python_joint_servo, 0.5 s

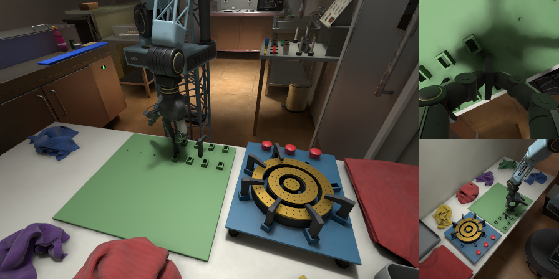R joints -69 39 -29 128 43 25 114, 412 329 89, -2 -5 -100, -33 -94 5, 8, tips 0 -16 176, 30 124 158, 0 15 178, -30 121 160. Torso joints 575. Camera 889 744 533, -70 -39 -60, -47 88 -3
arm.servo_j([-1.199, 0.689, -0.504, 2.240, 0.748, 0.432, 1.985])
arm.gripper.move(0.008)
arm.move_thumb(0.000, -0.016, 0.176)
arm.move_index(0.030, 0.124, 0.158)
arm.move_middle(0.000, 0.015, 0.178)
arm.move_ring(-0.030, 0.121, 0.160)
torso.move(0.575)

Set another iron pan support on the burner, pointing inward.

arm.servo_j([-1.245, 0.650, -0.552, 2.242, 0.698, 0.474, 2.010])
arm.gripper.move(0.000)
arm.move_thumb(0.000, 0.002, 0.167)
arm.move_index(0.030, 0.109, 0.170)
arm.move_middle(0.000, -0.013, 0.164)
arm.move_ring(-0.030, 0.108, 0.170)
